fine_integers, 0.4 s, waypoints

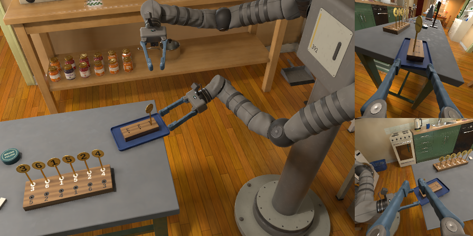R 652 -170 1054, 8 91 -42, 100 -8 0, 25. L 632 -94 843, 91 23 -34, 25 -97 0, 76. Camera 740 780 1693, -12 -71 -69, -98 18 -2
65245,-16983,105445,-15934,-14639,-10203,2500,63218,-9367,84275,-24396,-3100,-17147,7602

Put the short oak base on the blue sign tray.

65257,-16964,105429,-15931,-14638,-10201,2500,68639,-8135,84270,-24412,-3091,-17144,7597
